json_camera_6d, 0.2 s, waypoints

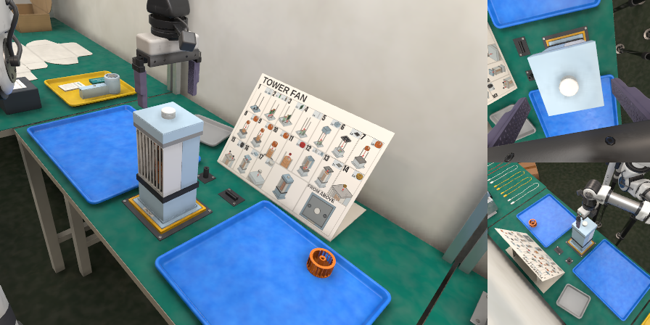R -154 -139 704, -12 82 56, -70 33 -63, 110. Base. Camera 607, 13 -82 -56
{"arm": {"position": [-0.154, -0.139, 0.704], "rotation": [0.701, 0.471, -0.535, -0.702, 0.327, -0.633], "gripper": 0.110}, "base": [0.000, 0.000, 0.000]}

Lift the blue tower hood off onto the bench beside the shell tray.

{"arm": {"position": [-0.157, -0.127, 0.714], "rotation": [0.701, 0.472, -0.535, -0.703, 0.326, -0.633], "gripper": 0.110}, "base": [0.000, 0.000, 0.000]}
